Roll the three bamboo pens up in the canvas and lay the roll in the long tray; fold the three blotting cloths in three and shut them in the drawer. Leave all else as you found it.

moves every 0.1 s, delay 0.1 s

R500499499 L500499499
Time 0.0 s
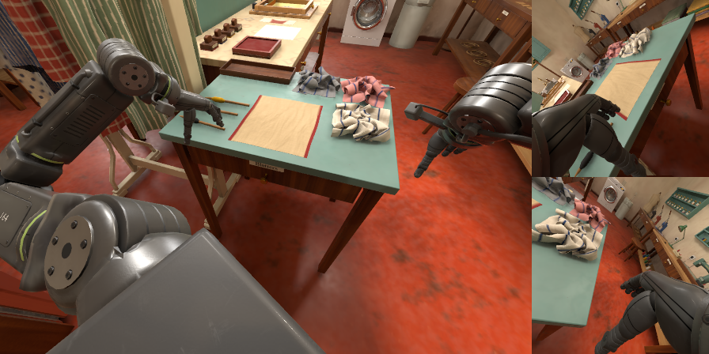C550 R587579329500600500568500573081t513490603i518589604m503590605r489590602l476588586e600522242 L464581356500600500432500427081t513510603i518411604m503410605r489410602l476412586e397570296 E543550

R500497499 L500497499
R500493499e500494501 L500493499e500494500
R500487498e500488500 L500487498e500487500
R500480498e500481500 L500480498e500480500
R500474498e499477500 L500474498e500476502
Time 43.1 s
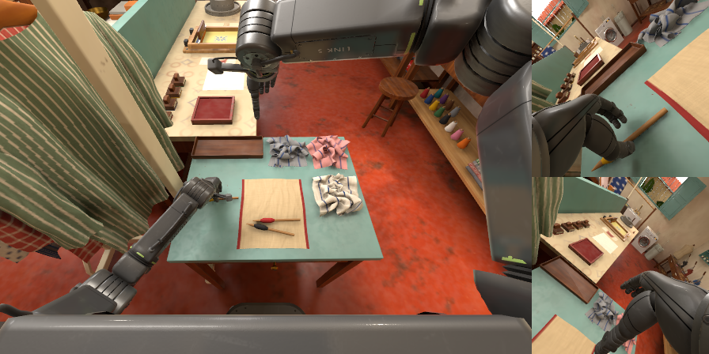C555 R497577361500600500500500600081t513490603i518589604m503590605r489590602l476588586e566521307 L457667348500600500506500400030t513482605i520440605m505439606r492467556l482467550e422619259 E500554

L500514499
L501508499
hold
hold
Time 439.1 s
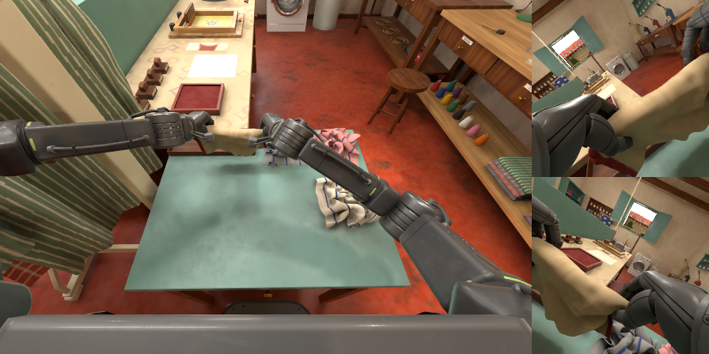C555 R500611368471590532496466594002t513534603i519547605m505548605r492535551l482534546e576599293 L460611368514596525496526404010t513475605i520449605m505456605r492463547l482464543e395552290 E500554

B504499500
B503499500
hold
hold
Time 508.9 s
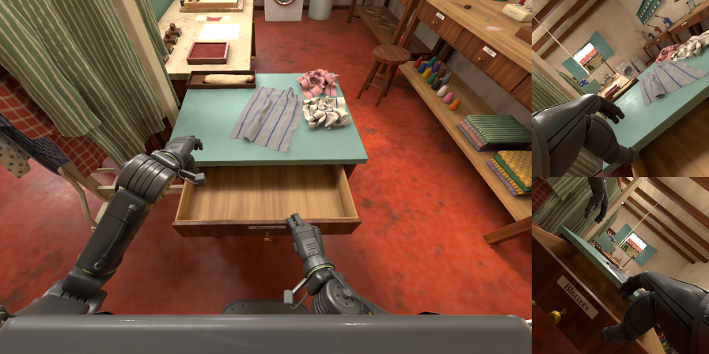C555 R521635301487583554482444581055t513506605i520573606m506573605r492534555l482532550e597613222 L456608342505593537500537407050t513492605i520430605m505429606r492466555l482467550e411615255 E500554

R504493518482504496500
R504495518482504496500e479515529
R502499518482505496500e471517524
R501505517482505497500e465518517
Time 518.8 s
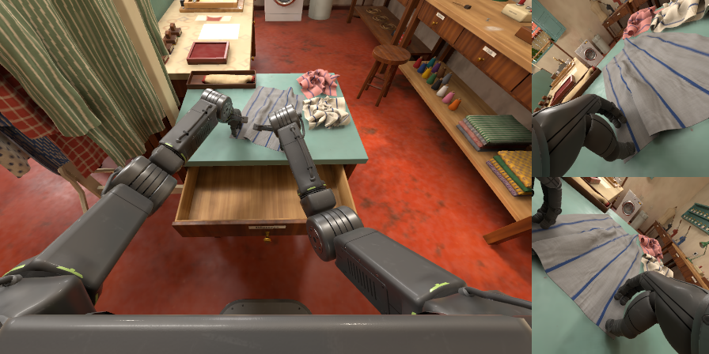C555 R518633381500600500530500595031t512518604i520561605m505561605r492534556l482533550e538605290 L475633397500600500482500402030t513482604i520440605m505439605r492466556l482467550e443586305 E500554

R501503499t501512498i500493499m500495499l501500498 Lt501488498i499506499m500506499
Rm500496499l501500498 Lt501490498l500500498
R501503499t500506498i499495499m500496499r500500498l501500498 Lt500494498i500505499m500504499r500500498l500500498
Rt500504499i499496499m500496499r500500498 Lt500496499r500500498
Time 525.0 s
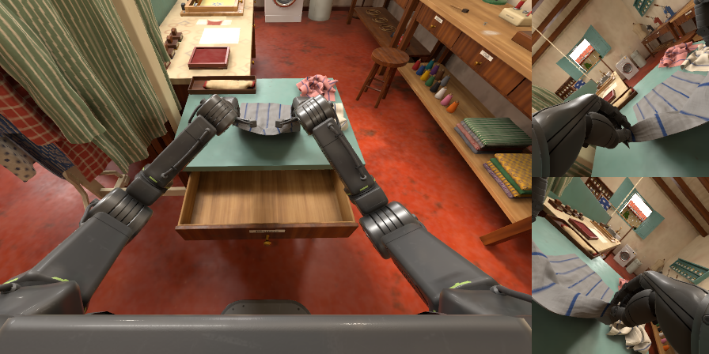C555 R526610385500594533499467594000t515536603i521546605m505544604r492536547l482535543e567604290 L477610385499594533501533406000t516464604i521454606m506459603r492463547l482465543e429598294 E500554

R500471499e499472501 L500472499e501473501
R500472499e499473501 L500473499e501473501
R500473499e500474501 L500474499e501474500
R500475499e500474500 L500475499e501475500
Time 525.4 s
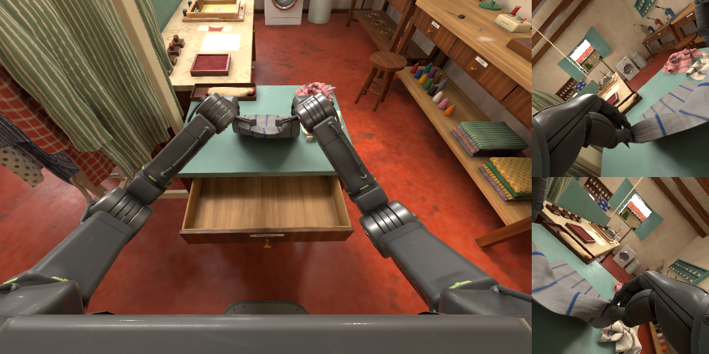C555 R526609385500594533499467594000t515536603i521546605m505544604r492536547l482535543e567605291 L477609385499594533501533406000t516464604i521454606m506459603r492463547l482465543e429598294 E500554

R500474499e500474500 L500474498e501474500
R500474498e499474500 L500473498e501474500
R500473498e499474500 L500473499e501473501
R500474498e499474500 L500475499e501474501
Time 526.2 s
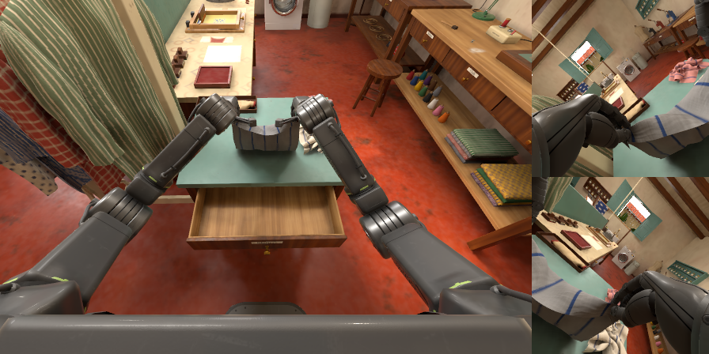C555 R526610385500594533499467594000t515536603i521546605m505544604r492536547l482535543e567604290 L477610385499594533501533406000t516464604i521454606m506459603r492463547l482465543e429597294 E500554

hold
R500499499
hold
hold
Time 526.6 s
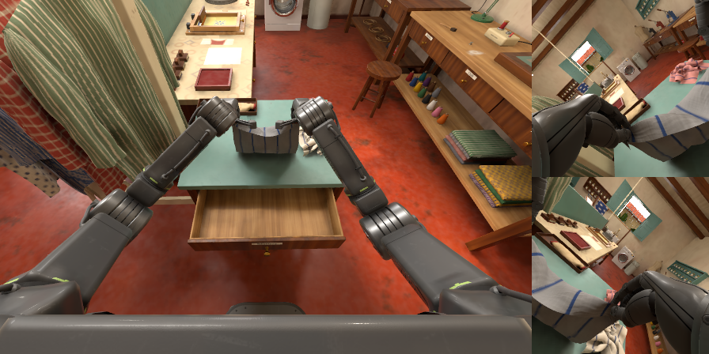C555 R526611385500594533499467594000t515536603i521546605m505544604r492536547l482535543e567605290 L477611385499594533501533406000t516464604i521454606m506459603r492463547l482465543e429598293 E500554

hold
R500499493501500500500 L500499493501500500500
R501499487502500500500 L500499487502500500500
R501500480503500500500 L500500479503500500500
R502500475503500500500 L499500474503500500500
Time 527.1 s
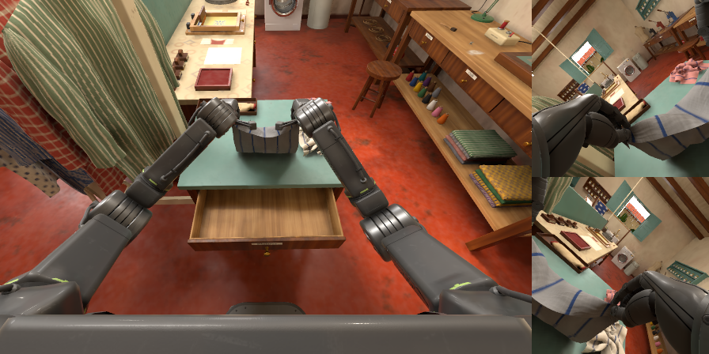C555 R526611384500594534499466594000t515536603i521546605m505544604r492536547l482535543e567606289 L477611383499594534501534406000t516464604i521454606m506459603r492463547l482465543e428599292 E500554

R502500472503500500500 L499500472503500500500
R502500471503500500500 L499501471503500500500
R502501471503500500500 L499501471503500500500
R502501471503500500500 L499501471503500500500
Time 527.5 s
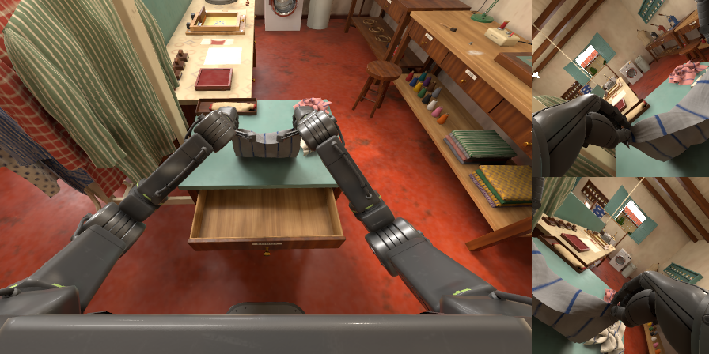C555 R527611375500593538499462593000t515536603i521546605m505544604r492536547l482535543e571610283 L477611375499593538501538407000t516464604i521454606m506459603r492463547l482465543e424603287 E500554

R502501471503500500500 L499500471503500500500e488507485
R501500471504500500500 L499500471504500500500e488506485
R501501471504500501500 L499501471503500500500
R502501471 L499501472503500500500
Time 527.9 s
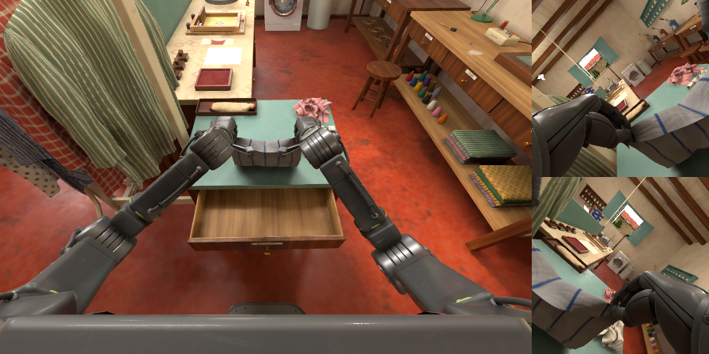C555 R527612366500591542499458591000t515536603i521546605m505544604r492536547l482535543e574615275 L476612365499591541501542409000t516464604i521454606m506459603r492463547l482465543e420606281 E500554

R502501471503500500500 L500501471503500500500
R502501472503500500500 L500501472503500500500
R502501476503500500500e509505483 L500500475503500500500
R501500481502500500500e508503487 L499500481503500500500
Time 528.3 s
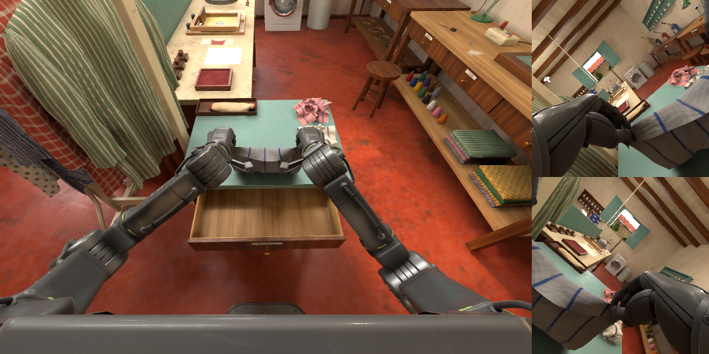C555 R528612356499589545499455589000t515536603i521546605m505544604r492536547l482535543e577618268 L476612355500589545501545411000t516464604i521454606m506459603r492463547l482465543e416608275 E500554

R501500488 L499500488
hold
L500500498
hold
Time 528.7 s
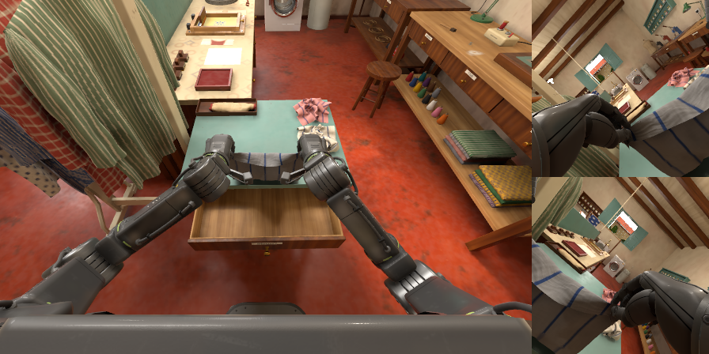C555 R528612352499588547499453588000t515536603i521546605m505544604r492536547l482535543e579619264 L476612351500588547501547412000t516464604i521454606m506459603r492463547l482465543e415610272 E500554

hold
hold
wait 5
R500495498502500500500 L500495498501500500500
R500490497504500500500 L500490497503500500500
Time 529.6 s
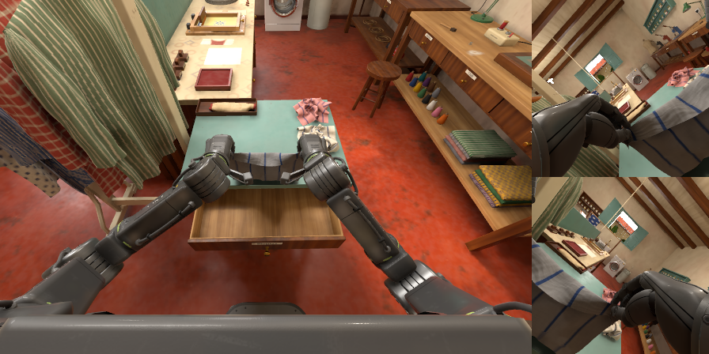C555 R528612352499588547499453588000t515536603i521546605m505544604r492536547l482535543e579619264 L476612351500588547501547412000t516464604i521454606m506459603r492463547l482465543e415610272 E500554

R500484496506500500500 L500484496505500500500
R500479496507500500500 L500480496507500500500
R501477495507500500500 L500477495508500500500e502502499
R501476495508500500500 L500476495508500500500e506506496
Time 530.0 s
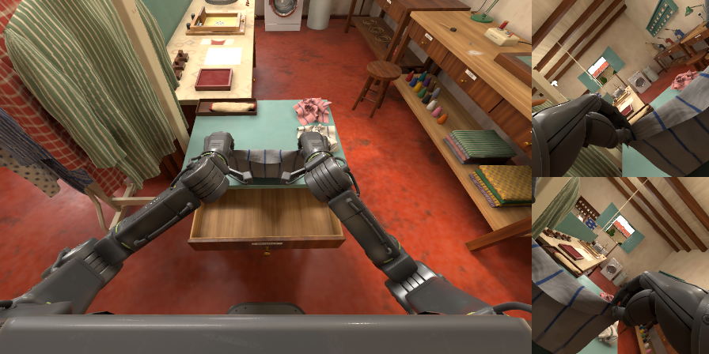C555 R528608351499586552499448586000t515536603i521546605m505544604r492536547l482535543e579619264 L476608350500586551501551414000t516464604i521454606m506459603r492463547l482465543e415609272 E500554

R501476495508500500500 L500476495508500500500e511510493
R500476496508500500500 L500476496508500500500e514512492
R500476496508500500500 L500477496508500500500e515512492
R500477496508500500500 L500477496508500501500e516512492
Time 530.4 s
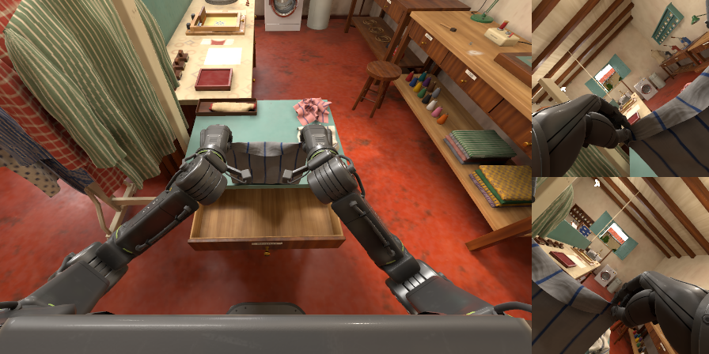C555 R529601350499581559499441581000t515536603i521546605m505544604r492536547l482535543e579618264 L476601349500581558501558419000t516464604i521454606m506459603r492463547l482465543e417612270 E500554

R500480496507500500500 L500480496507500501500e514510493
R501484496506500500500 L499483496506500500500e512508495
R500490497 Le507505497
hold
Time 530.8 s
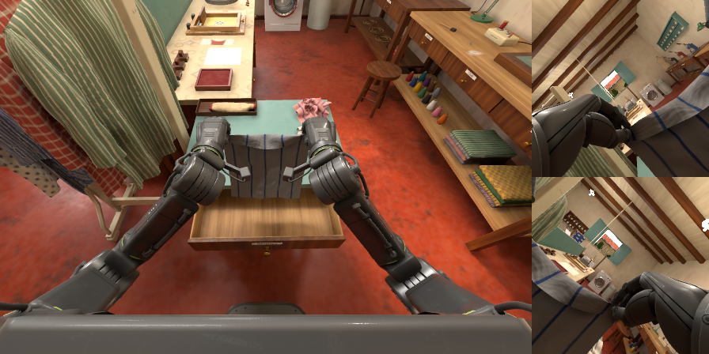C555 R529592349499575566499434575000t515536603i521546605m505544604r492536547l482535543e579618265 L476592348499575566501566425000t516464604i521454606m506459603r492463547l482465543e422616268 E500554

R500498499
L500499499
hold
hold
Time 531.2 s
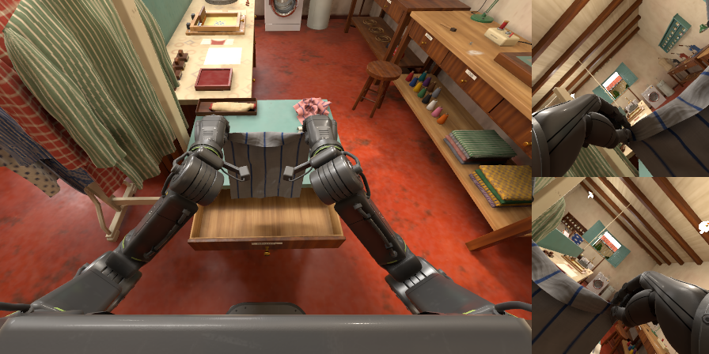C555 R529591349499574567499433574000t515536603i521546605m505544604r492536547l482535543e579618266 L476591348500575567501567425000t516464604i521454606m506459603r492463547l482465543e423616267 E500554

hold
hold
hold
hold
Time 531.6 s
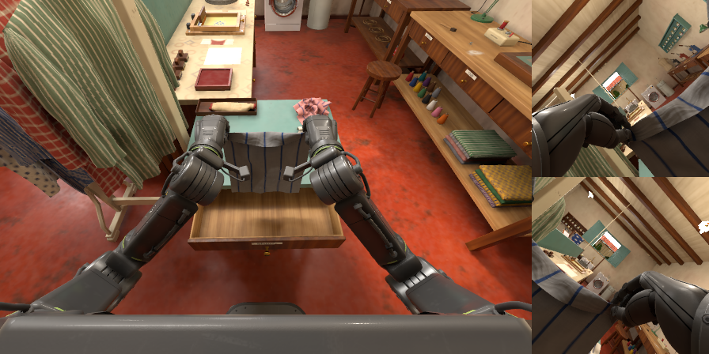C555 R529591349499574567499433574000t515536603i521546605m505544604r492536547l482535543e579618266 L476591348500575567501567425000t516464604i521454606m506459603r492463547l482465543e423616267 E500554

hold
hold
hold
hold
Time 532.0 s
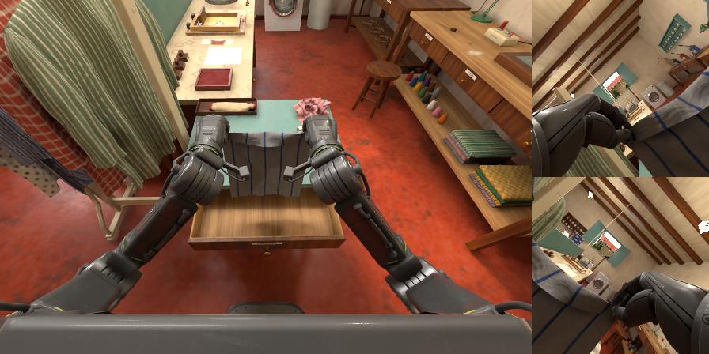C555 R529591349499574567499433574000t515536603i521546605m505544604r492536547l482535543e579618266 L476591348500575567501567425000t516464604i521454606m506459603r492463547l482465543e423616267 E500554

hold
hold
hold
hold
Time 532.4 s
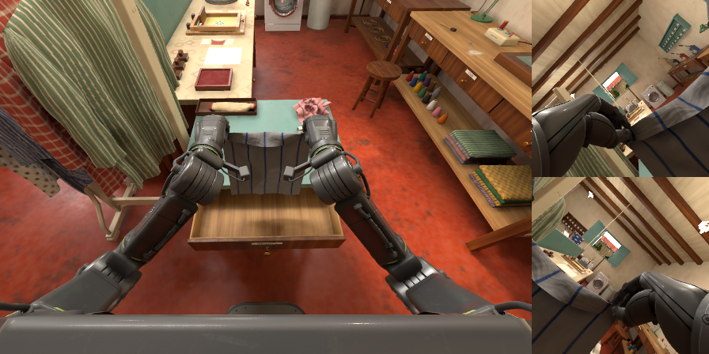C555 R529591349499574567499433574000t515536603i521546605m505544604r492536547l482535543e579618266 L476591348500575567501567425000t516464604i521454606m506459603r492463547l482465543e423616267 E500554

hold
hold
hold
hold
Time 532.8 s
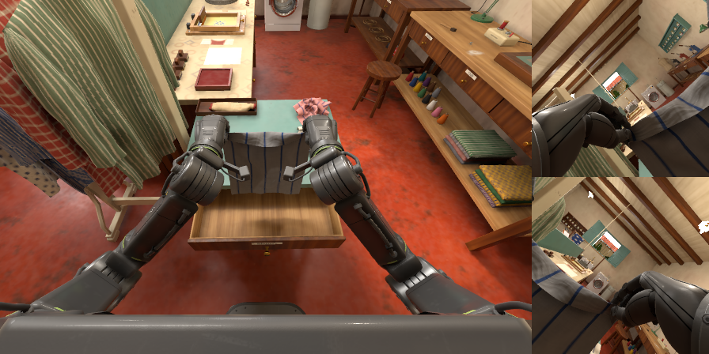C555 R529591349499574567499433574000t515536603i521546605m505544604r492536547l482535543e579618266 L476591348500575567501567425000t516464604i521454606m506459603r492463547l482465543e423616267 E500554

hold
hold
hold
R500501499 L500501499
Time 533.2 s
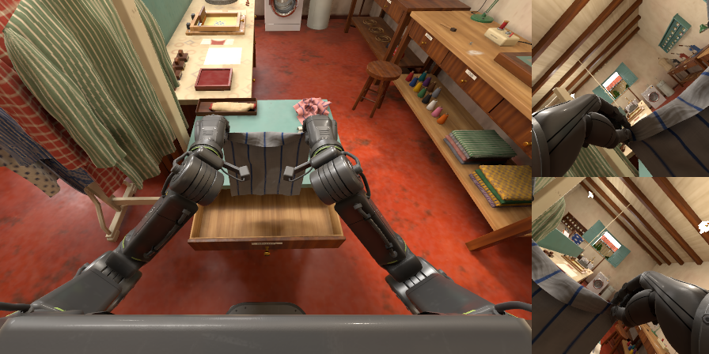C555 R529591349499574567499433574000t515536603i521546605m505544604r492536547l482535543e579618266 L476591348500575567501567425000t516464604i521454606m506459603r492463547l482465543e423616267 E500554

R500508500499500500500 L500508501499500500500e506504494
R500517502497500500500 L501517502497500500500e511509487
R500528504495500500500 L501528504495500500500
R500536504493500500500 L501535504494500501500
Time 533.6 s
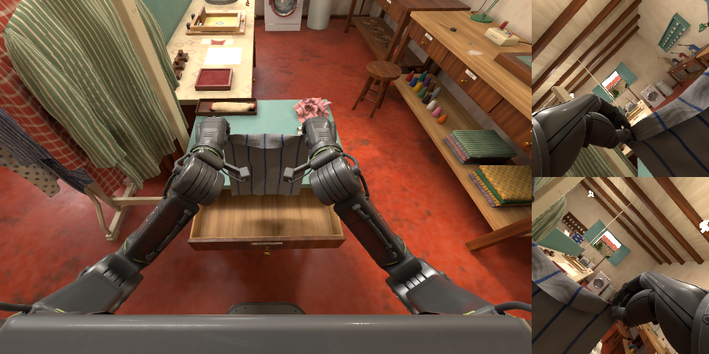C555 R529594349499575566499434575000t515536603i521546605m505544604r492536547l482535543e580618265 L476594349500575566501566425000t516464604i521454606m506459603r492463547l482465543e424617266 E500554

R499539504492500500500 L500538504493499501500
R499538503492500500500e502502493 L500538504492499500500
R499535503492500500500 L500535503492500500500
R500532502492500500500 L500532502492500500500
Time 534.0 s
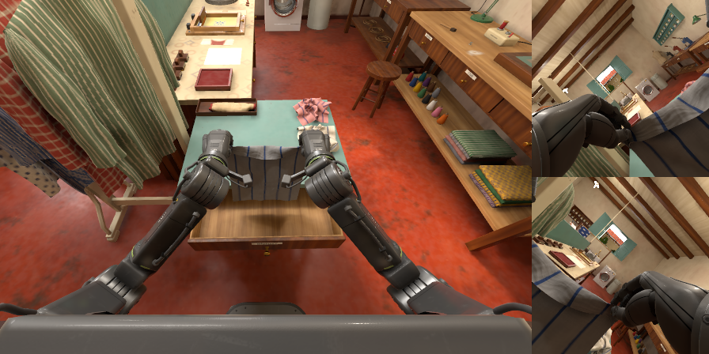C555 R528607351499581559499441581000t515536603i521546605m505544604r492536547l482535543e580620261 L476607350499580559501559420000t516464604i521454606m506459603r492463547l482465543e426620261 E500554

R500528501492500501500 L500528501492500500500
R500525500492500501500 L500525500492500500500
R500522499494500500500 L500522499493500500500
R500520498495500500500 L500520498495500500500
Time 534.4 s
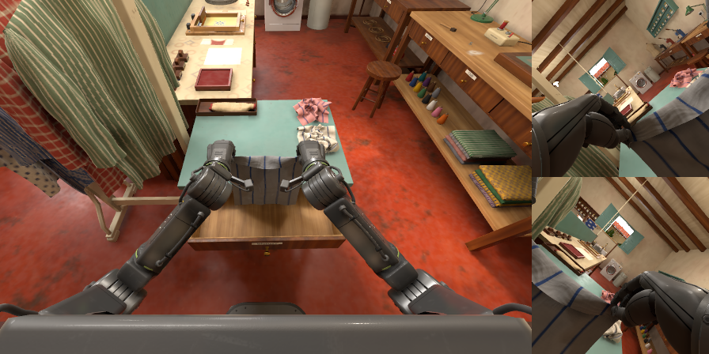C555 R528618352499586551499449586000t515536603i521546605m505544604r492536547l482535543e580620260 L476617351499586551501551414000t516464604i521454606m506459603r492463547l482465543e426621259 E500554

R500517495 L500517495
R500514492 L500515492
R500512489 L500512489
R500510487 L500510487
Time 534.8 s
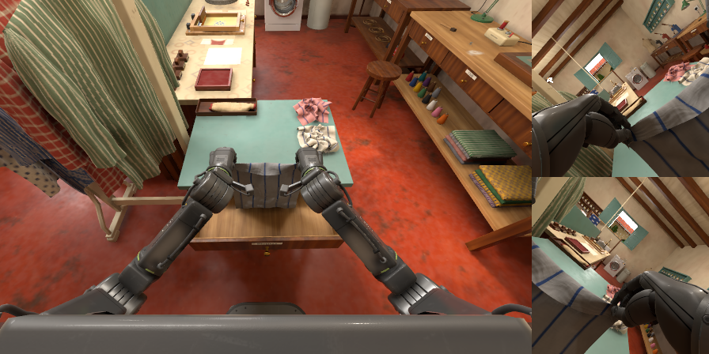C555 R528624351499588547499453588000t515536603i521546605m505544604r492536547l482535543e580621257 L476623350499588547501547412000t516464604i521454606m506459603r492463547l482465543e426621257 E500554

R500509486 L500508486e495501490
R500508485 L500508485
R500507485 L500507485
R500507484 L500507484
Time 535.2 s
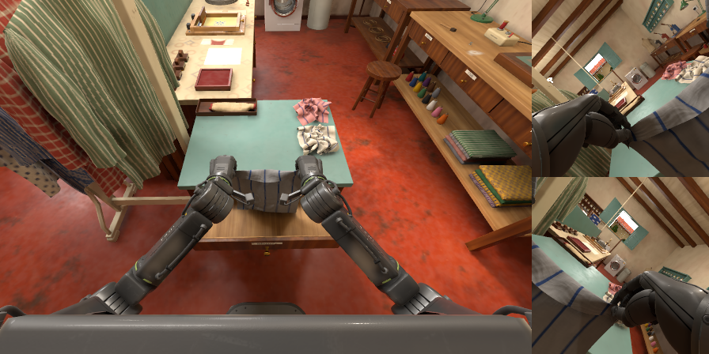C555 R528628346499588547499453588000t515536603i521546605m505544604r492536547l482535543e580622253 L476628346499588547501547412000t516464604i521454606m506459603r492463547l482465543e425622253 E500554

R500508484e506500488 L500508484
R500508484 L500508484
R500509484 L501509484
R500509485 L501509485
